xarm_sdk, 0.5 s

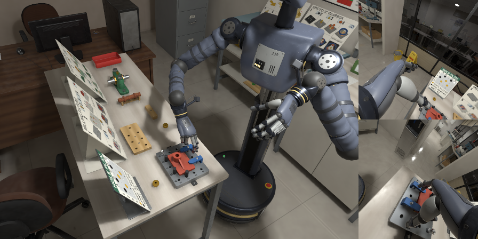R 494 -116 93, 4 -1 -100, 29 96 1, 96, tips 15 -11 123, 23 105 124, 6 104 125, -10 40 66, -21 40 59. L 517 165 436, 46 -69 -56, -84 -55 -1, 96, tips 15 12 123, 21 -106 124, 4 -106 125, -13 -107 122, -28 -104 102. Camera 1145 386 995, -56 -48 -68, -68 74 3
right.set_servo_cartesian([493.9, -116.0, 92.8, 179.7, 2.0, 163.1])
right.set_gripper_position(850)
right.move_thumb(15.1, -11.5, 122.8)
right.move_index(23.1, 105.0, 124.1)
right.move_middle(6.3, 103.6, 125.2)
right.move_ring(-10.0, 40.3, 66.2)
right.move_little(-21.1, 39.6, 59.4)
left.set_servo_cartesian([517.2, 164.9, 436.4, -178.6, -55.8, -58.0])
left.set_gripper_position(850)
left.move_thumb(15.0, 12.0, 123.1)
left.move_index(21.1, -105.6, 124.2)
left.move_middle(4.0, -106.2, 125.3)
left.move_ring(-12.6, -106.9, 121.5)
left.move_little(-28.1, -104.4, 102.2)

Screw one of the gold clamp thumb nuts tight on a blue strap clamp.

right.set_servo_cartesian([508.2, -115.6, 96.7, 179.7, 2.0, 159.6])
right.set_gripper_position(678)
right.move_thumb(15.0, 4.7, 123.8)
right.move_index(23.2, 88.5, 124.9)
right.move_middle(6.1, 94.4, 125.1)
right.move_ring(-10.1, 40.3, 66.3)
right.move_little(-20.8, 39.5, 59.4)
left.set_servo_cartesian([517.1, 164.9, 436.5, -178.6, -55.8, -58.0])
